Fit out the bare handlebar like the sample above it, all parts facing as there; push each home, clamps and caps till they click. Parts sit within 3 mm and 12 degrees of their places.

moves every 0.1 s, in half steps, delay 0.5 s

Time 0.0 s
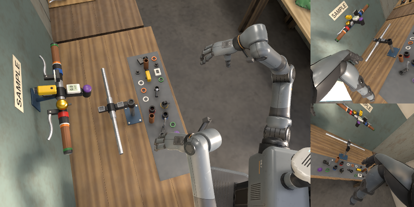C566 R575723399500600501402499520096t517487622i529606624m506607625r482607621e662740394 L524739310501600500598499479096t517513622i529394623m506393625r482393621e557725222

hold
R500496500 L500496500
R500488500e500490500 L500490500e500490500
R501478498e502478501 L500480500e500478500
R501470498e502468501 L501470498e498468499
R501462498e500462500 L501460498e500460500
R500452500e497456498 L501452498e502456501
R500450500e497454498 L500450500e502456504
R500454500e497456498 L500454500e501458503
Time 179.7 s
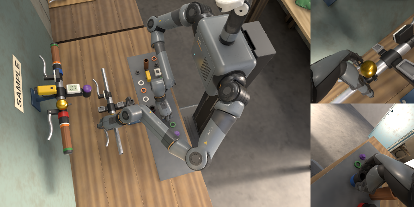C566 R525827378499600500539500408030t517521623i525568625m506567624r487541564e512759485 L452795352496600507599503513090t517506624i529399624m506401625r487460566e550739295

R474444529503512483500 L533464454506506510500t500490500i499513501m500511500e560464456
R462436543502516476500t502520495i499489497m500490497r500501498 L547470442508510514500t500490499i499513500m500512500
R454434557503520467500t502523494i499488497m500489496r500501498 L563480434511512513500t500491499i499510500m500512500
R445432565503526463500t502525493i499487496m500488495 L573490436510514510500t500491500i499510500m500512500
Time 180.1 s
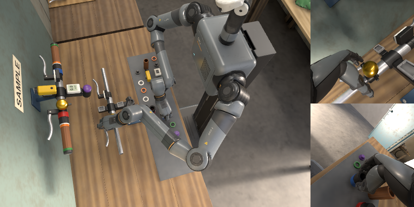C566 R525825378500600500539500408030t516521623i525568625m506567624r487541561e512759486 L453792351496600507599503513089t517506624i528400624m506401625r487460566e550738294

R440432569503528463500r500501498 L578500443506514506500t500488500i499512500m500512500
R437434575503530463500 L580512453502512504500t500488500i499511500m500512500
R432438579501532462500t503525493r500501499 L583524464500510500500t500490500i500505500m500505500
R429444584501534462500 L587532476499508497500t500501500i500502500
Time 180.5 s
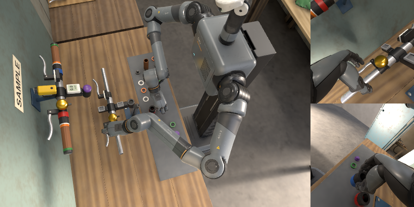C566 R519812386515599500529496404029t516522623i525568625m506567624r487541559e509750493 L460785340489599513599511508067t517496624i527413625m506411625r487460566e562731286

R427448585499536461500 L590538487498504496500t500495499i500505499m500504499r500500499
R426452582499538461500 L593544498495500497500t500499500i500502500m500502500r500500501
R427458580499538461500 L594548509493498496500t500496499i500503499m500502499
R428466579498538462500 L592552520494498494500t501488498i500505499m500506498r500500499e538494506
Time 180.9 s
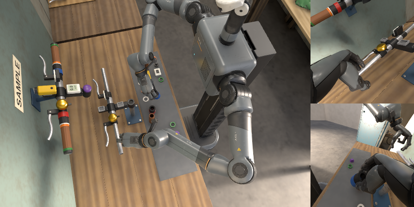C566 R506797401541591495505492400029t516522623i525567624m506567624r486542556e510735507 L478786328485597517599515499041t517484624i526426625m506426625r487460566e584719279

R427472576497538464500 L590554528492496493500t500499500i500499500m500501500r500501500
R425478572495538465500 L589556537492494493500t500493499i500502500m500503500r500500498
R426484569495538465500e506494506 L589556546493492492500t499504501i500496501m500496501r500500501
R426488566496540463500e502504501 L588554552492490491500
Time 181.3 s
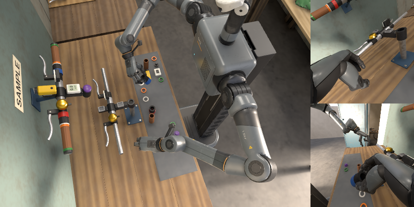C566 R491785419562576480475495403029t516522623i525567624m506567624r486543556e518725517 L498795326487598515599513496035t517480623i526429625m506429624r487460566e598711280

R423492562496540463500t502518496i499491498m500491497e510532499 L585554557492490491500
R427502555494540462500e510550494 L578550558493490492500
R428510549493542464500t503521495i499489497m500490497e508554491 L566544554493490492500
R430516543495542465500t503524493i499488496m500488496e510556487 L550532542495492493500
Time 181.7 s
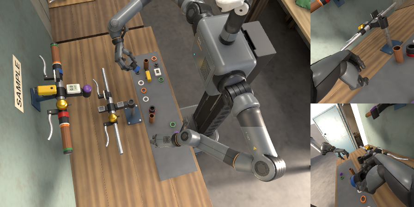C566 R475778435571556457447502415029t516522623i525567624m506567624r486543556e522722520 L518807333491599509600509500027t517474623i526431624m506431624r487460566e606713282

R432526535495540465500t503525493i499487496e501550482 L531520527498496496500
R433538521492540466500e498548476 L516512512
R434550511493542468500e495550472 L507506504499500497500
R439560502493540471500e493542471
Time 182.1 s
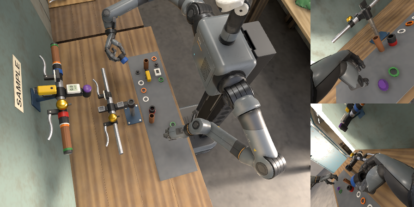C566 R458776447567533434426517435029t516521623i525568625m506567624r486543556e523727520 L536818345497600503600503507033t517477623i526429625m506428624r487460567e615727286

R447564495493536475500e487536470 L500500500
R459556491494528483500e490528473 L500500500
R476540489497518489500
R487522490498510495500
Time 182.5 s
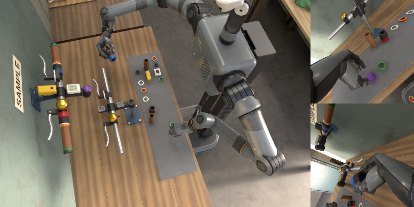C566 R442782453549513414417536458029t517522623i525567624m506567624r486543556e523739516 L543822350500600500599500510033t517478623i526429625m506428624r487460567e620735290

Rt502522494i499489497m500489496
R499502497500502500500t502517496i499491498m500491497
hold
hold
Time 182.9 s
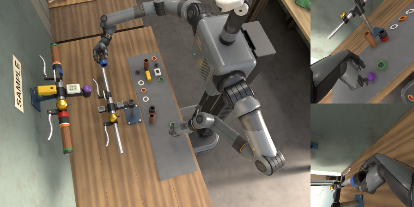C566 R431794453528501404416548476029t517522623i525567624m506567624r486543556e521747509 L543822351501600500599499510033t517478623i526429625m506428624r487460567e620736291

R500500500
hold
hold
hold
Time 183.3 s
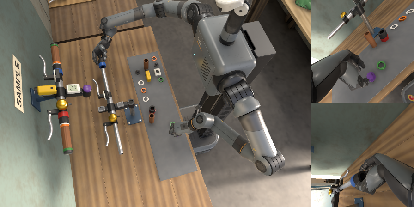C566 R429796452525500403416550479029t517521623i525568625m506567624r486543556e520748508 L543822350501600500599499510033t517478623i526429625m506428624r487460567e620736290

R499500497
R499500493502502501500
R500500491
R503500490502502501500
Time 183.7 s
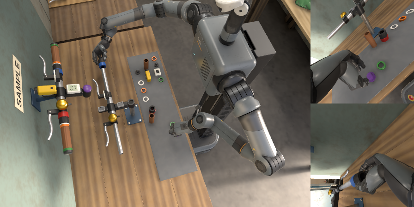C566 R429796452525501403416550479029t517522623i525568625m506567624r486543556e520749508 L543822350501600500599499510033t517478623i526429625m506428624r487460567e620736290

R501498489
R502498488500502500500
R502500488
R504500489
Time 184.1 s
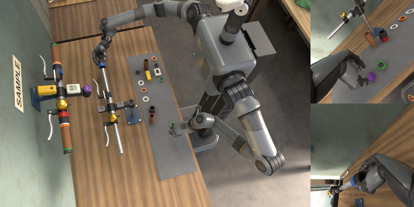C566 R429796451524501403415549480029t517522623i525568625m506567624r486543556e520749508 L543822350501600500599499510033t517478623i526429625m506428624r487460567e620736290

R503500490
R503500490
R503500490
R502500492
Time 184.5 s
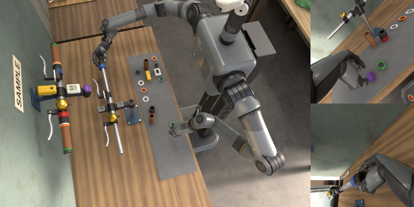C566 R430796448523502403415549481029t517521623i525568625m506567624r486543556e522749509 L543822350500600500599499510033t517478623i526429625m506428624r487460567e620736290

R501500494
R500500496t500517496
hold
hold
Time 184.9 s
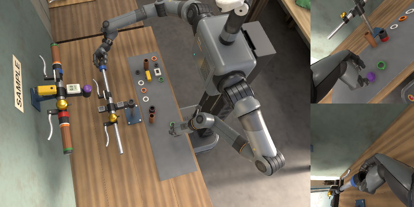C566 R430796446523502403415549481029t517521623i525568625m506567624r486543556e522749509 L543822350500600500599499510033t517478623i526429625m506428624r487460567e620736290

R502498492
R504498484
R508500470
R510500458
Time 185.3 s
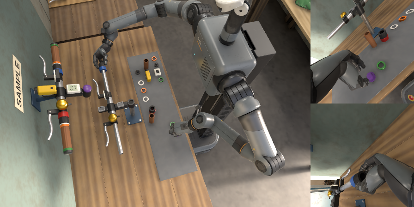C566 R431796445523502403415549481029t516521623i525568625m506567625r486543556e522749509 L543822350500600500599499510033t517478623i526429625m506428624r487460567e620736290

R513500452
R511500456e497494501
R508500465503500499500e495492502
R505500480
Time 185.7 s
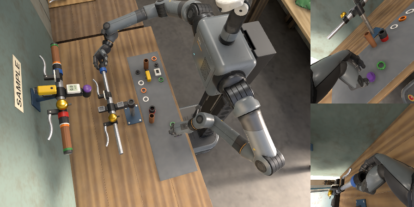C566 R431796442523502403415549481029t516521623i525567625m506567625r486543556e523749509 L543822350501600500599499510033t517478623i526429625m506428624r487460567e620736290

R503500490500500500500t503518496
hold
hold
hold
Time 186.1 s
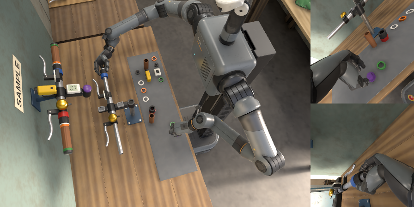C566 R434796433523502403415549481029t516521623i525567625m506567625r486543556e523749509 L543822350500600500599499510033t517478623i526429625m506428624r487460567e620736291

Rt501509499i500495499m500496499 L500506500
Rt499500500i500499500m500499500 L499514502
Rt500499500i500501500m500501500 L499526502502498501500
Rt500499500i500502500m500502500 L497534501
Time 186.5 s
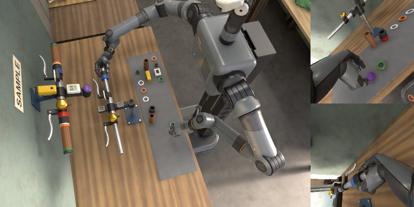C566 R434796431523502403415550481030t516521623i525567625m506567625r486543556e523749509 L543822350500600500599499510033t517478623i526429625m506428624r487460567e620736291

Rt500499500i500503500m500503500 L497534501
Rt500498500i500503500m500503500 L499530502
Rt500493500i501510500m500510500r500499504 L499520502499500502500
Rt501494500r500499505 L499510502t500497500i500504500m500502500
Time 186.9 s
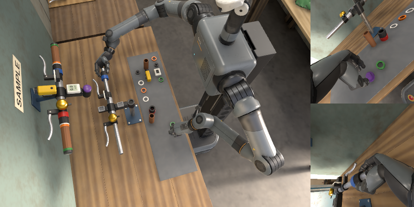C566 R434796431523502403415550481032t516519624i525568625m506567625r486543556e523749509 L542824351500600500599500510033t517478623i526428625m506428624r487460567e620737291

Rt501497500r500499505 Lt500495500i499506500m500504500
Rr500499506 Lt500495500m500504500
Rr500499505 Lt500496500i499506499m500504500
Rr500499504 Lt500497500i499506499m500504500
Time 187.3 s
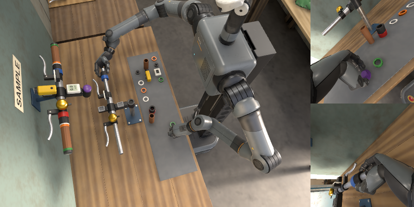C566 R434796431523502403415549481037t516518624i526571625m506571625r486543556e523749509 L542832351500600501599500511033t517478623i526428625m506428624r487460567e620742294

Lt500497500i499505500m500504500
Rr500500501 Lt500501500i500499500m500505500
Rr500500501 Lt501495498i500501499m500502499r500500499
Lt502485496i500506498m500506498r500500497
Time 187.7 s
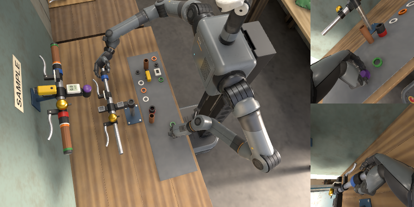C566 R434796431523502403415549481049t517514624i527580625m506579625r487541563e523749509 L542832351499600501599501511024t517473623i525434625m506432624r487460567e620743294

L501502498t502477493i499510497m500509496
Lt501483495i499508497m500508496r500500497
R502504505 L500498500t501483495i499510497m500510496r500500497
R503508511 L498492499t502481494i499510497m500512495r500500497
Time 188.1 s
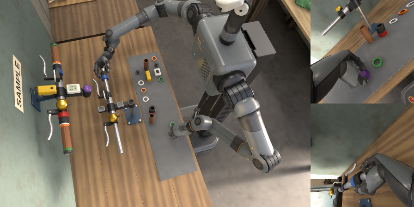C566 R434796431523502403415549481049t517514624i527580625m506579625r487540566e523749509 L542832351499600501599501511021t517473624i525437625m506435625r487460567e620743294

R504514521498498499500 L497478494r500500497
R505518535496498500500t500501500i500499500 L495464488500500504500t503479493i499511496m500513494r500500497
R505512556491498500500 L487450474501500514500m500514494
R504496566485494498500 L481440461502502522500t504478493r500499497e501430473
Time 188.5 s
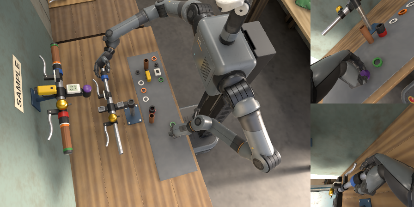C566 R434796431523502403415549481049t517514624i527580625m506579625r487540567e523749509 L542832351499600501599501511018t516470623i525438624m506434625r487460563e620743294

R506470566477488501500e499516486 L474434453501504531500t504477492i499511496e499420474
R511446554475482504500e496512486 L468430452503504536500m500514494e497420480
R524430527477476508500e499508493 L466428458502502540500r500499499e493428484
R535420499480472511500 L464422470501502542500i499512496
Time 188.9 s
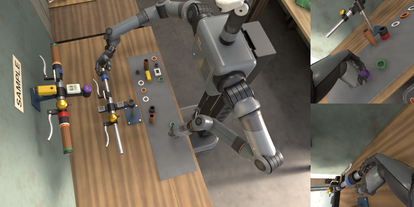C566 R435799437524500403416549479049t517514624i526579625m506579625r487540567e524751508 L541826349496600501599503511017t516470623i525438624m506434625r487460560e621739293

R547420474483468513500 L461414484502506545500
R551426455488466514500 L460410498505508549500
R551434439491466511500 L456408512507510548500
R549442429493466508500 L455410523508512546500
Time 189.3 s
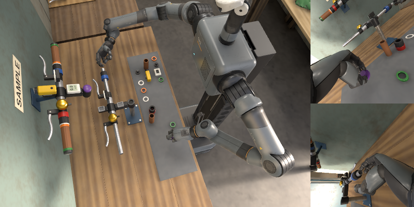C566 R438791450534485407418544463048t517514624i526579625m506579625r487540567e524754507 L534811339473596502596527509017t516470623i525438624m506434625r487459557e621722287

R550448420496466507500 L454414536512514544500
R551454414497470505500 L454420548514514540500
R550460409498474503500e481498485 L455424559513516537500
R546464407500476504500e476498482 L457430568514516536500
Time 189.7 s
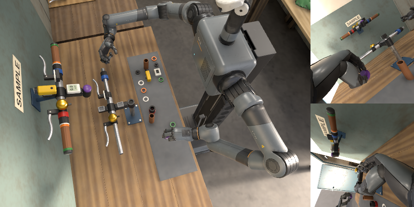C566 R449774444557480420426531440048t517514624i526579625m506579625r487540567e525753508 L524792337442582506582557506017t516470623i525438624m506434625r487458557e617710285

R545466404501478503500e474504474 L457436577516516532500
R544470403501480503500e472506468 L456444585515516529500
R539474407500482504500 L454454593516514528500
R534478420502486505500 L453462595516512525500
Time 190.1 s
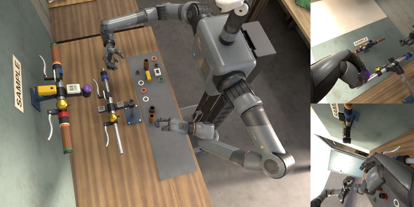C566 R461763426575481437442526423048t517514624i526579625m506579625r487540567e523754506 L513772346421558519560580505017t516470623i525438624m506434625r487458557e616714285

R525484443501492503500 L456470590511510520500
R514490467501496503500 L462478579509508517500
R506496485 L474486559507506511500
R502498497500500500500 L485492535503504506500
